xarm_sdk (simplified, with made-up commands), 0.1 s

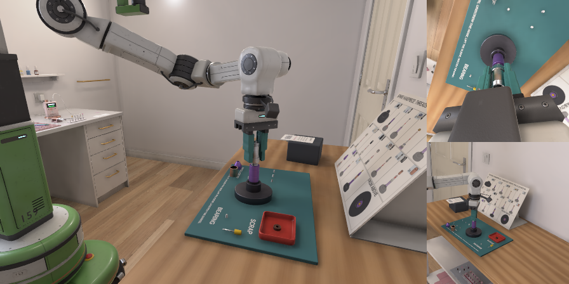R 875 7 120, 0 0 -100, 76 65 0, 25. Base. Camera 965 -584 340, -31 90 -29, 95 32 0
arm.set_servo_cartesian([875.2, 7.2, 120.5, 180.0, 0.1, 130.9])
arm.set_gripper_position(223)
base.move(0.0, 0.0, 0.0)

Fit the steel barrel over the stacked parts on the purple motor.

arm.set_servo_cartesian([875.4, 7.3, 118.1, 180.0, 0.1, 130.9])
arm.set_gripper_position(0)
